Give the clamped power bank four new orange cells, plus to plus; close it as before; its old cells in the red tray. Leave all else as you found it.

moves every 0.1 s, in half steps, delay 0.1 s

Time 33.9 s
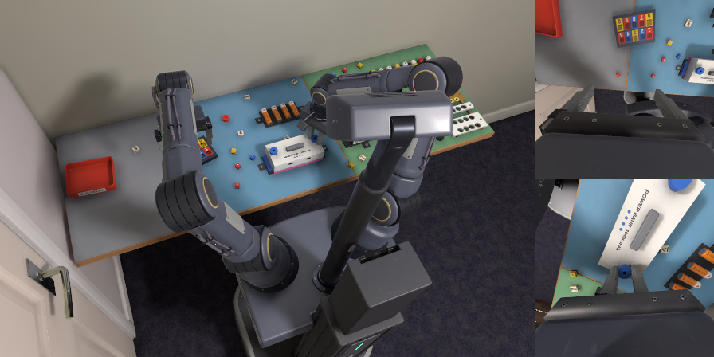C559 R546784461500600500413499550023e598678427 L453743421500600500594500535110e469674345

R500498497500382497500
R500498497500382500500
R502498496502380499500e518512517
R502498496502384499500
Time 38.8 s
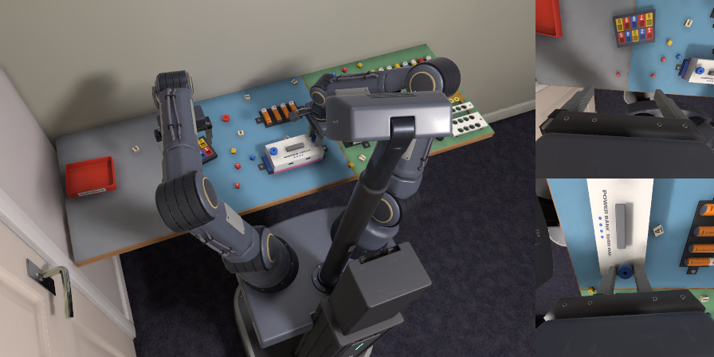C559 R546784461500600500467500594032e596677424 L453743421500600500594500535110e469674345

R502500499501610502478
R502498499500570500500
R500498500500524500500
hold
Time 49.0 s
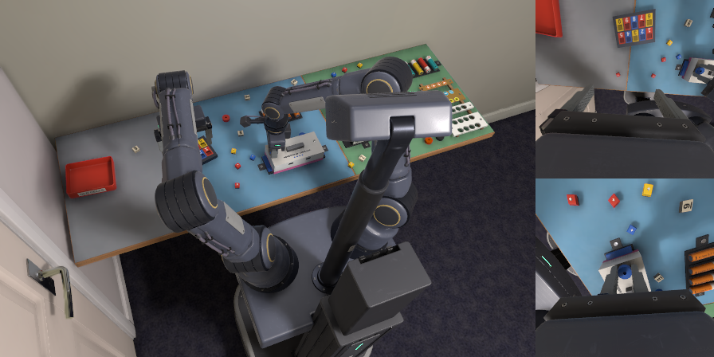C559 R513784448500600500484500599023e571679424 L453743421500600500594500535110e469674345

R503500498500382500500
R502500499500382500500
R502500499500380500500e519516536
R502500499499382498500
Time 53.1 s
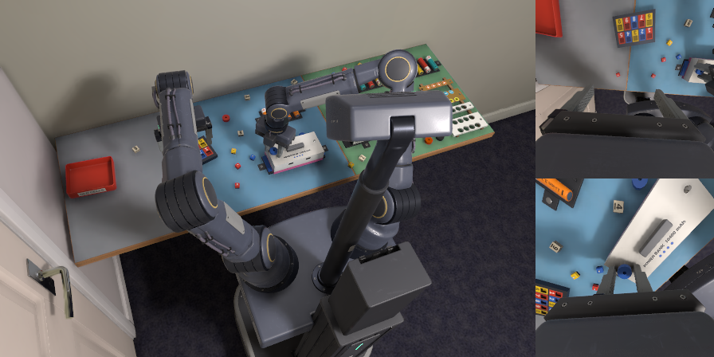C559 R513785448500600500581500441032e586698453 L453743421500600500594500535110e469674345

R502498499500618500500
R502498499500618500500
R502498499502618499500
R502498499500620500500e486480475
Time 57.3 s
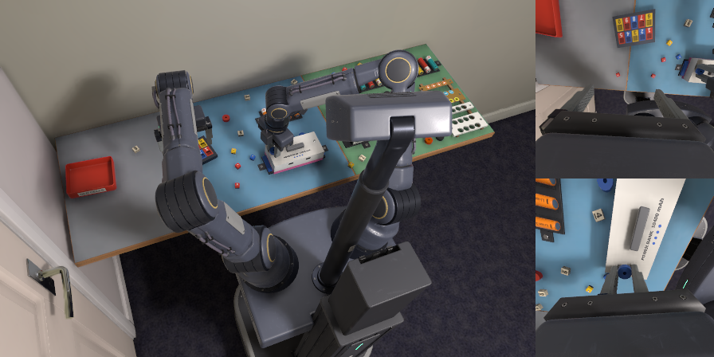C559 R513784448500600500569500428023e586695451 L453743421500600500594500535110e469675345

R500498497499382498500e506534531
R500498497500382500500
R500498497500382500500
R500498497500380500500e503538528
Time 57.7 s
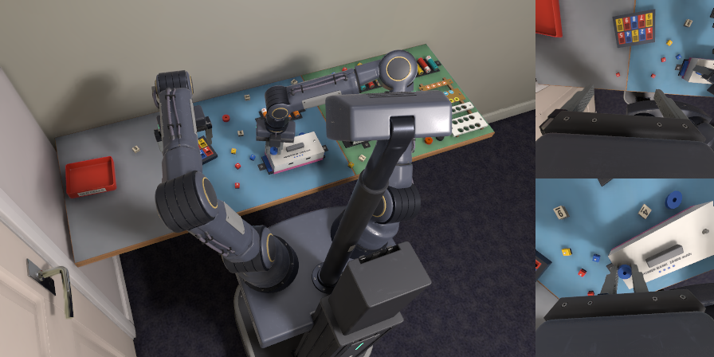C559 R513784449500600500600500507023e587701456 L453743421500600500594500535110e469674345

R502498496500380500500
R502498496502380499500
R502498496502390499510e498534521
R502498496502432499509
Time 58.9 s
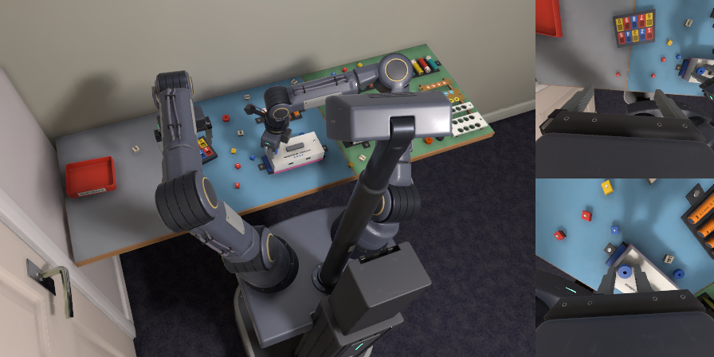C559 R513784448500600500540500592032e589712464 L453743421500600500594500535110e469674345

R500500500500598500500
R500498497500616500500e494468479
R500498497501620502500
R502498499500620500500
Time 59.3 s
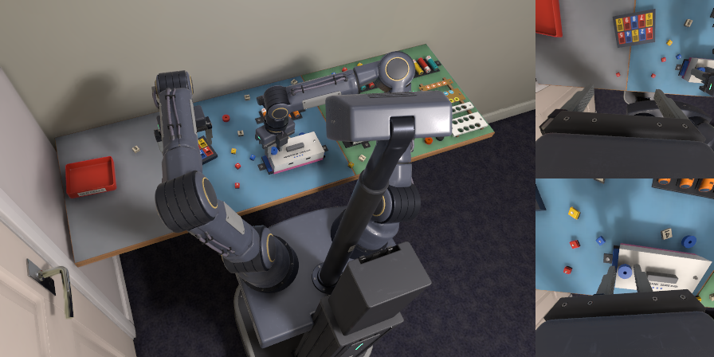C559 R513784448500600500589500546032e588707460 L453743421500600500594500535110e469674345

R502498499500620500500
R502498499500616500500e493472478
R502498499500618500500
R502500499500618500500
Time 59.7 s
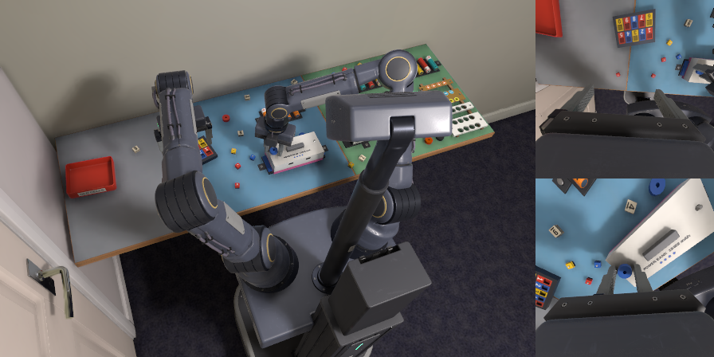C559 R513784448500600500592500460032e587699455 L453743421500600500594500535110e469674345

R502498499500618500500
R502498499500618500500e491476474
R502498499500620500500
R502498499500618500500
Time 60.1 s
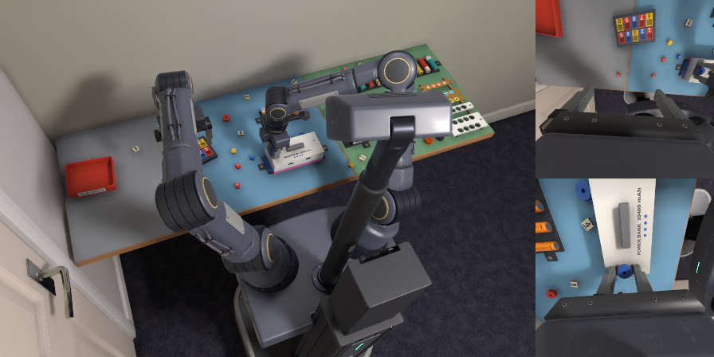C559 R513784448500600500527500404032e584693449 L453743421500600500594500535110e469674345

R502498499500618500500
R502500499500616500500e488482477
R502500499500618500500
R502498499500616500500
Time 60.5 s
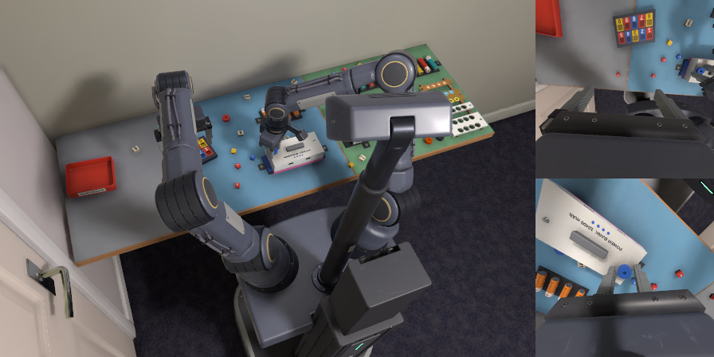C559 R513784448500600500442500419032e582688443 L453743421500600500594500535110e469674345

R502498499500616500500
R502498499500618500500
R502498499500618500500e486486475
R502498499500618500500
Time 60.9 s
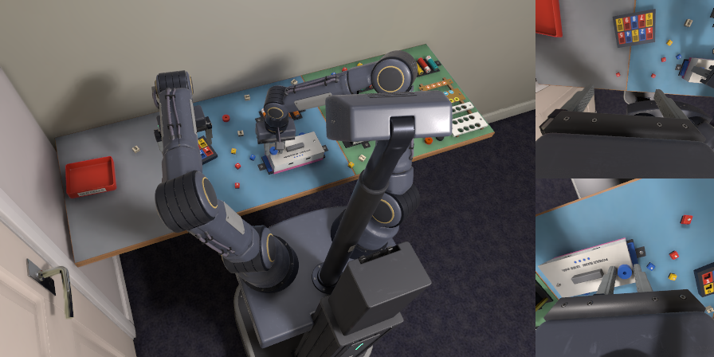C559 R513784448500600500400500492032e578684436 L453743421500600500594500535110e469674345

R502500499500620500500
R502500499500618500500
R502498499500618500500
R502498499500616500500e485490474
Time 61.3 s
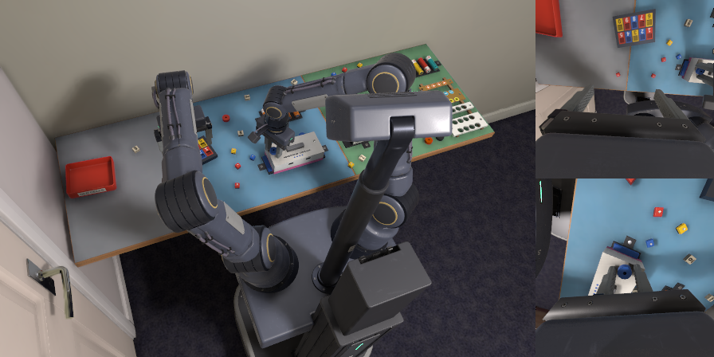C559 R513784448500600500431500573032e575681430 L453743421500600500594500535110e469674345

R502498499502610499478
R502500499502570499500
R502498499501524502500
hold
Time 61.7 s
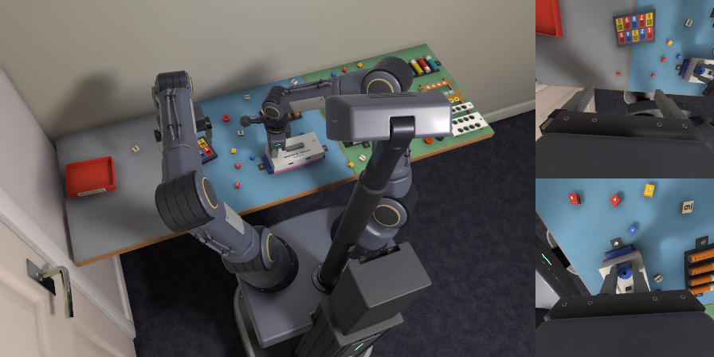C559 R513784448500600500488500599024e571679425 L453743421500600500594500535110e469674345

hold
hold
R502498499500450500500
R502498499500400500500
R502498499500382500500
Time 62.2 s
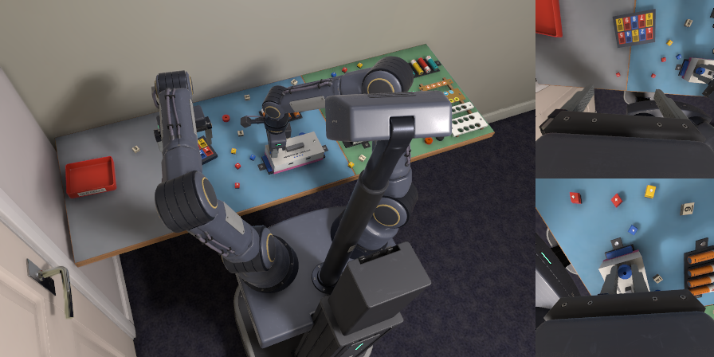C559 R513784448500600500475500597023e572679426 L453743421500600500594500535110e469674345

R502498499500384500500e521514534
R502498499500382500500
R502498499500382500500
R502498499500382500500
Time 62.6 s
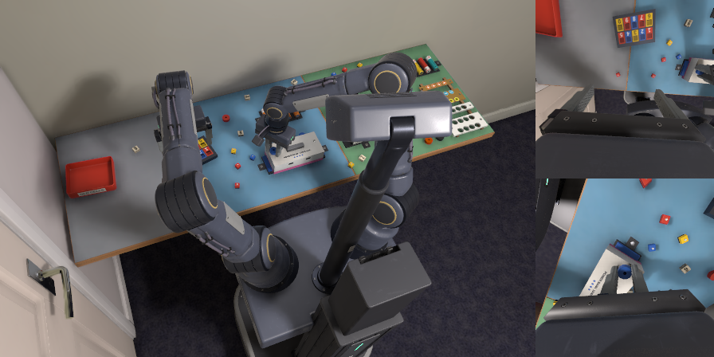C559 R513784448500600500409500541023e576682432 L453743421500600500594500535110e469674345

R502498499500380500500
R500498500500384500500
R500498500500384500500e512520533
R500498500500380500500
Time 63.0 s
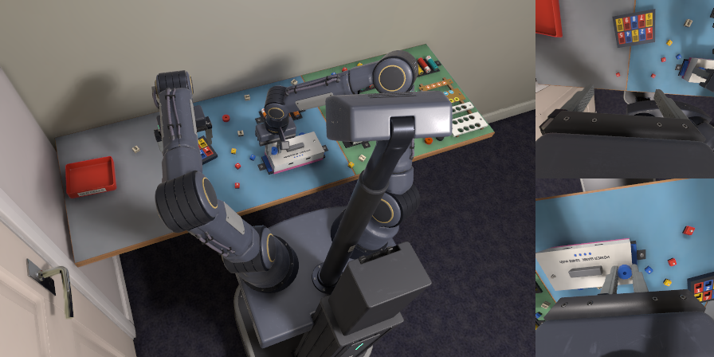C559 R513784448500600500410500457023e580685438 L453743421500600500594500535110e469674345

R500498500500382500500
R500498500500384500500
R499498498500382500500e513526530
R499498498500382500500
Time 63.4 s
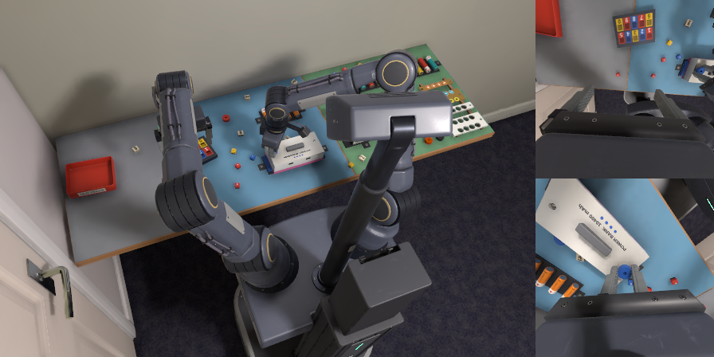C559 R513784448500600500477500403023e583689444 L453743421500600500594500535110e469674345

R499498498500382500500
R499498498500382500500
R500498497500384500500e510532533
R500498497500382500500
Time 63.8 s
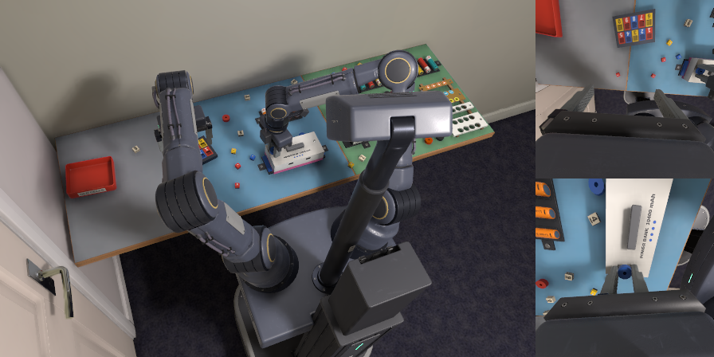C559 R513784448500600500569500428023e586697452 L453743421500600500594500535110e469674345

R500498497500380500500
R500498497500380500500
R500498497500384500500e505536526
R500498497500382500500
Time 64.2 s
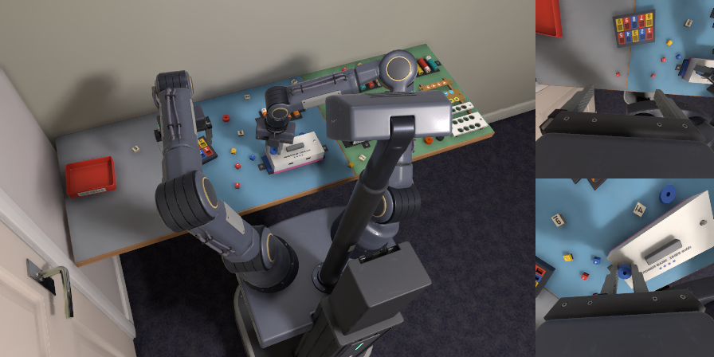C559 R513784449500600500600500497023e587701456 L453743421500600500594500535110e469674345

R500498497500382500500
R502498496500382500500e501536524
R502498496500390500510
R502498496502430499509
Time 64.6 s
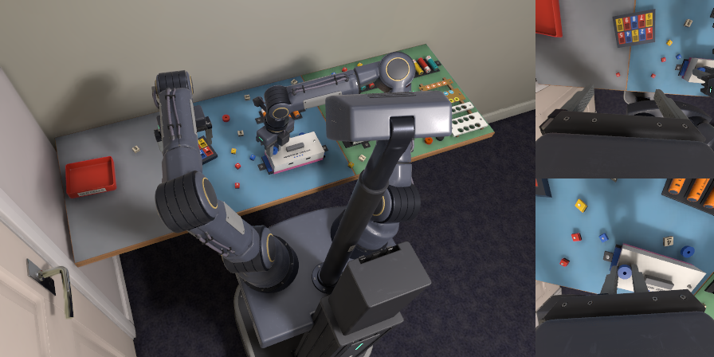C559 R513784448499600500566500576023e589709462 L453743421500600500594500535110e469674345

hold
R503498498500496500500
hold
hold
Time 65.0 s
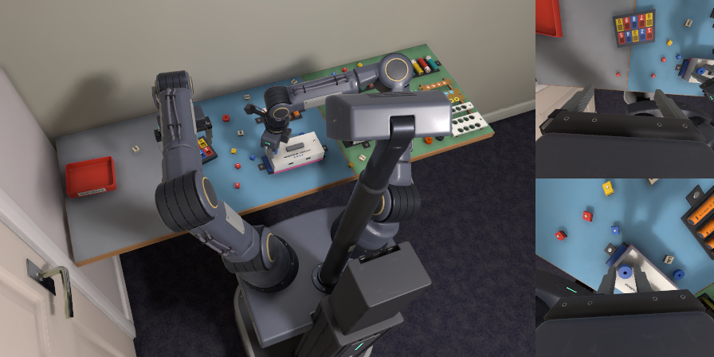C559 R513784448500600500539500592033e589712464 L453743421500600500594500535110e469674345

hold
hold
R502500499500550500500
R500500497500598500500e495474484
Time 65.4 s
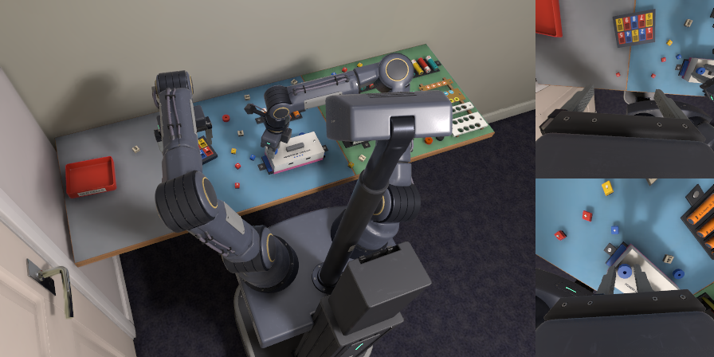C559 R513784448500600500544500590032e589712463 L453743421500600500594500535110e469674345

R500500497502616499500
R502498499500620500500
R503498500500616500500e496470478
R502498499500618500500
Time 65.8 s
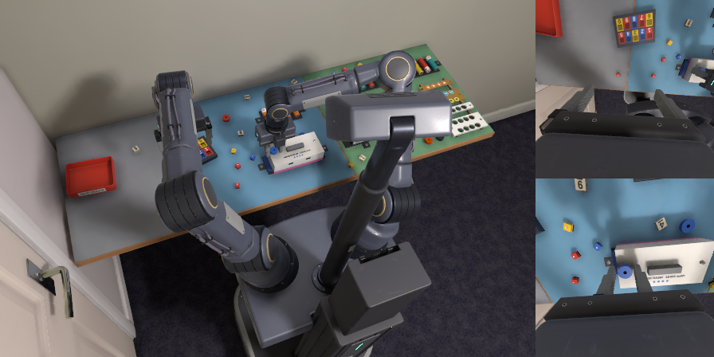C559 R513784448500600500597500525032e588705459 L453743421500600500594500535110e469674345

R499498498500618500500
R502498499500618500500
R502500499500618500500e492474476
R502498499500616500500
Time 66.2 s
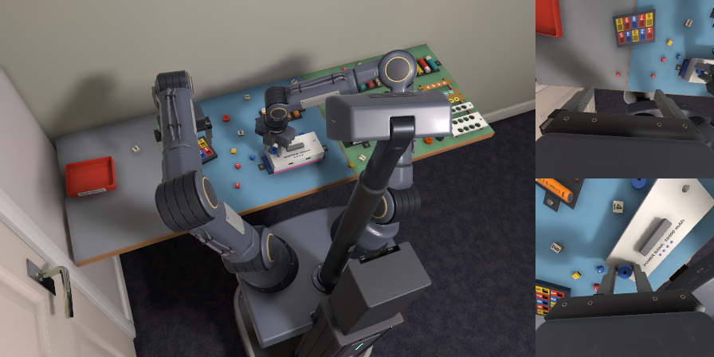C559 R513784448500600500573500432032e585696452 L453743421500600500594500535110e469674345

R502498499500616500500
R502498499500620500500
R502498499502618499500e489478476
R502498499502618499500
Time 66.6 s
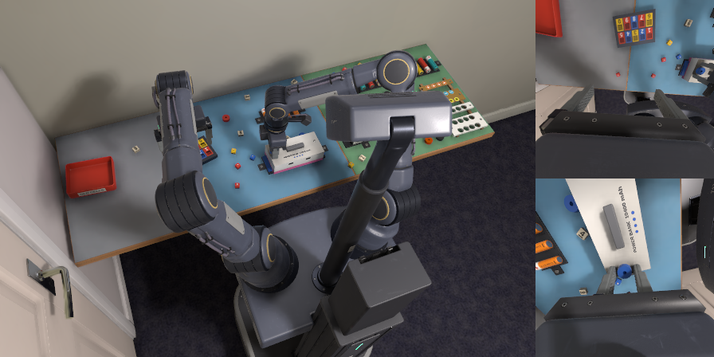C559 R513784448500600500505500400032e584692447 L453743421500600500594500535110e469674345

R502500499501618502500
R502500499501618502500
R502498499500618500500
R502498499500620500500
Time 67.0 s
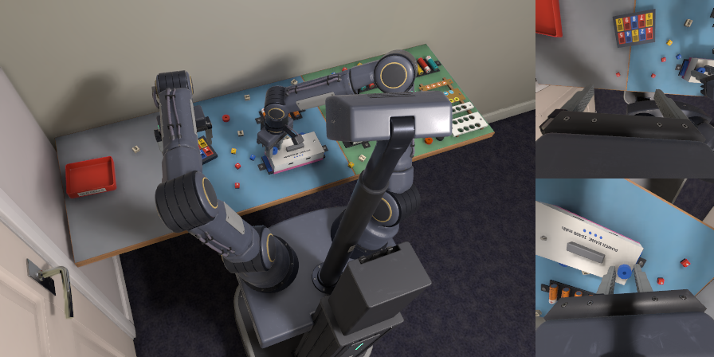C559 R513784448500600500426500432032e581687441 L453743421500600500594500535110e469674345

R502498499500618500500e488486477
R502498499500620500500
R502498499501618502500
R500500497501620502500
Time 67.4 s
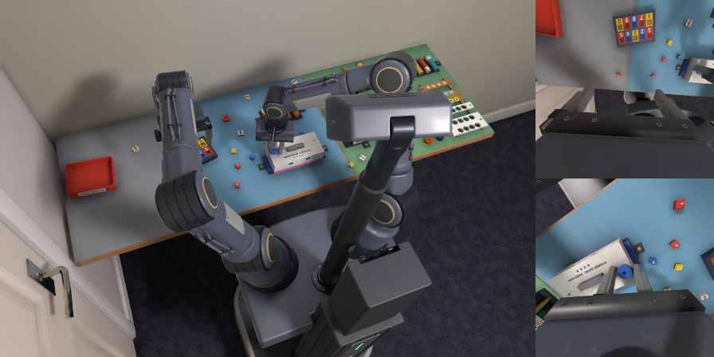C559 R513784448500600500401501515032e578684435 L453743421500600500594500535110e469674345

R503500498500618500500
R502498499500618500500e486490475
R502498499500618500500
R502498499500608500478
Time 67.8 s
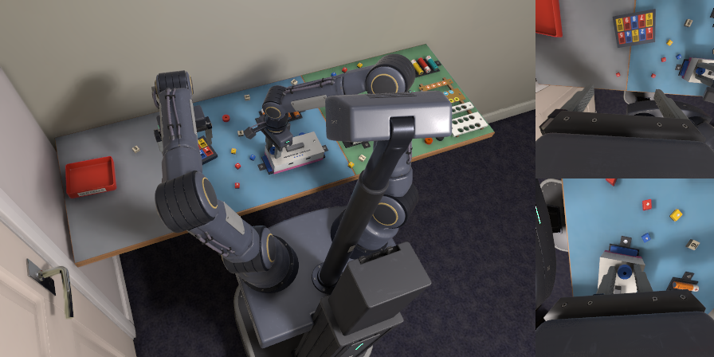C559 R513784448500600500450500586032e574681429 L453743421500600500594500535110e469674345

R502498499501566502500
R502498499501526502500
hold
hold
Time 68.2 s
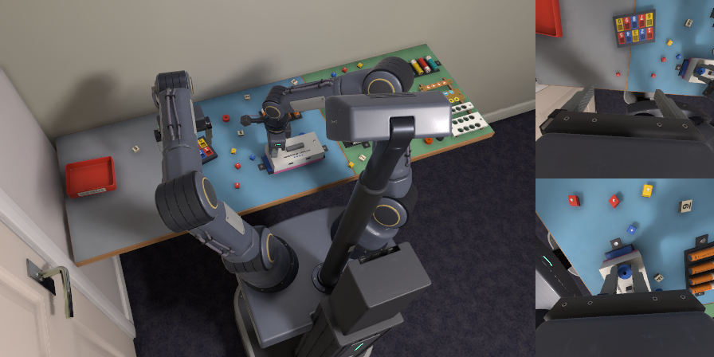C559 R513784448500600500489500599024e572679425 L453743421500600500594500535110e469674345

hold
R503500498502450499500
R503498498502402499500
R502498499500384500500
R502498499500386500500e518512534
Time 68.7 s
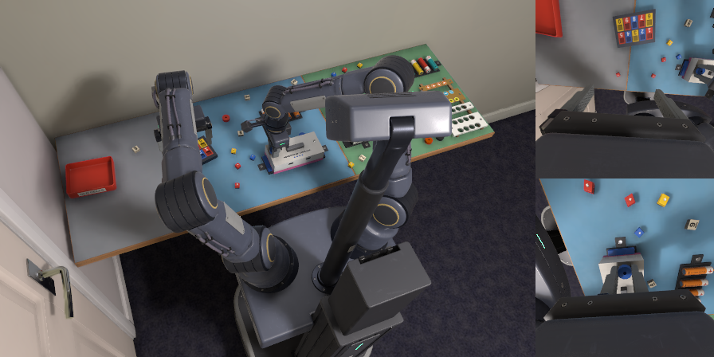C559 R513784448500600500455500589023e573680427 L453743421500600500594500535110e469674345

R502498499500382500500
R502498499500382500500
R502498499500384500500
R502496499500386500500
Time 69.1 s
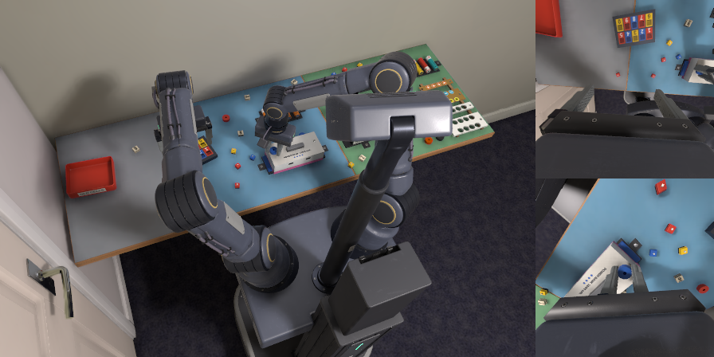C559 R513784448500600500403500523023e577682434 L453743421500600500594500535110e469674345

R500496500500384500500
R500496500500382500500e515522534
R500496500500384500500
R500496500500386500500
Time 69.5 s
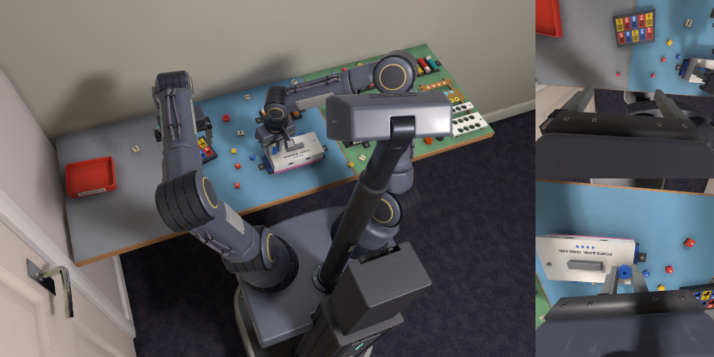C559 R513784448500600500419500441023e580686440 L453743421500600500594500535110e469674345

R499496498500386500500
R499494498500384500500
R499494498500382500500e511526532
R499494498500386500500
